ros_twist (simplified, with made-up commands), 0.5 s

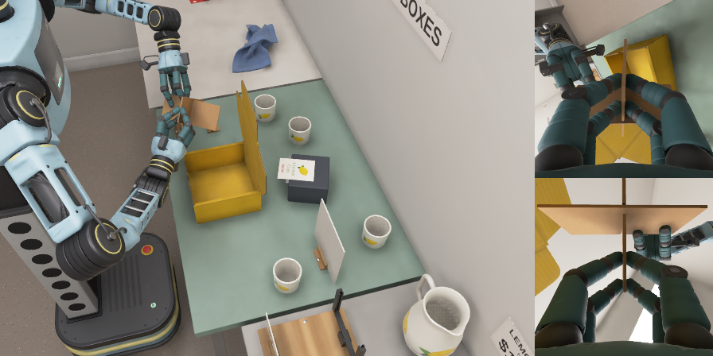R 372 -24 245, 48 84 26, -87 49 0, 0, tips 19 -6 130, 19 7 130, -19 6 130, -19 -6 130. L 372 56 225, -3 -73 -68, 37 63 -68, 0, tips 19 6 130, 19 -6 131, -19 -7 131, -19 6 131. Base. Camera 365 -962 1107, 15 61 -78, 97 -25 0

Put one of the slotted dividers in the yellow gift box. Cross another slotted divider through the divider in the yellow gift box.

right_twist: {linear: {x: 0.000, y: 0.000, z: 0.000}, angular: {x: 0.00, y: 0.00, z: 0.00}}
right_gripper: {position: 0.000}
right_thumb: {thumb_x: 0.000, thumb_y: -0.038, thumb_z: 0.020}
right_index: {index_x: 0.000, index_y: 0.066, index_z: 0.046}
right_middle: {middle_x: 0.000, middle_y: 0.062, middle_z: 0.043}
right_ring: {ring_x: 0.000, ring_y: -0.062, ring_z: 0.042}
left_twist: {linear: {x: 0.001, y: 0.002, z: 0.003}, angular: {x: -0.02, y: 0.02, z: 0.00}}
left_gripper: {position: 0.000}
left_thumb: {thumb_x: 0.000, thumb_y: 0.000, thumb_z: 0.000}
left_index: {index_x: 0.000, index_y: 0.000, index_z: 0.000}
left_middle: {middle_x: 0.000, middle_y: 0.000, middle_z: 0.000}
left_ring: {ring_x: 0.000, ring_y: 0.000, ring_z: 0.000}
cmd_vel: {linear: {x: 0.000, y: 0.000}, angular: {z: 0.000}}
